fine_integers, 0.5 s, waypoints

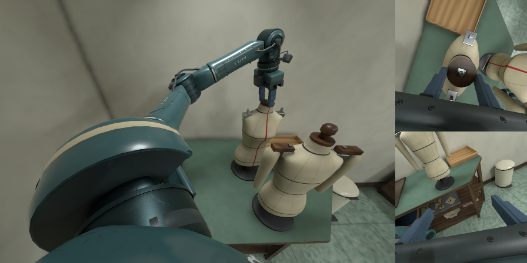R 320 -315 977, 57 71 -42, 75 -66 -9, 110. L 563 387 1150, 25 -9 -96, -34 -94 0, 52. Base. Head 61 37. Camera 72 76 1375, 39 70 -60, 87 -49 0
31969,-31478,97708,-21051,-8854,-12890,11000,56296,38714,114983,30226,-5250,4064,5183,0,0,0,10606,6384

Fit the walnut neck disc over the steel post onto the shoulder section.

31968,-31478,97712,-21051,-8855,-12890,11000,56309,38702,114783,30222,-5258,4068,6383,-17,10,1,10597,6376
